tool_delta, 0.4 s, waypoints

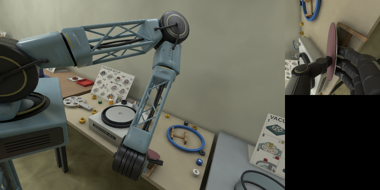R 59 532 493, 18 66 73, -15 75 -65, 0, tips 0 -11 173, 30 13 176, 0 10 176, -30 9 175. Base. Camera 630, 5 41 91, 99 -13 0

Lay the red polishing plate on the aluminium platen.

R506452476503496497500t500516493i500494498m500490496r500494498 B500500500
